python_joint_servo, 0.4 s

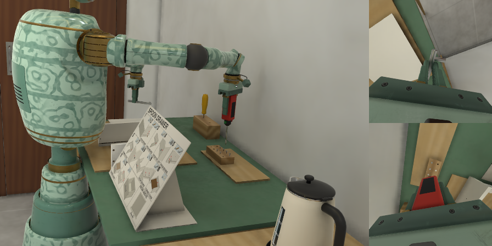R joints 93 32 -96 60 123 -100 -48, 597 -277 224, 0 0 -100, -96 -29 0, 42. L joints 60 47 -57 62 102 -104 -9, 529 425 109, -3 -3 -100, 77 63 -5, 11. Torso joints 395. Base. Camera -489 -1529 644, 55 79 -28, 83 -55 7
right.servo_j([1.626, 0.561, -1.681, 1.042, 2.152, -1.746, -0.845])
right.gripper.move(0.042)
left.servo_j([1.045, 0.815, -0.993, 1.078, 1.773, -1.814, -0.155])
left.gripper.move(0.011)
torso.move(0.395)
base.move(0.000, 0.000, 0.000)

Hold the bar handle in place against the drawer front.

right.servo_j([1.589, 0.555, -1.672, 1.004, 2.120, -1.714, -0.889])
right.gripper.move(0.032)
left.servo_j([1.044, 0.817, -0.992, 1.081, 1.774, -1.813, -0.155])
left.gripper.move(0.000)
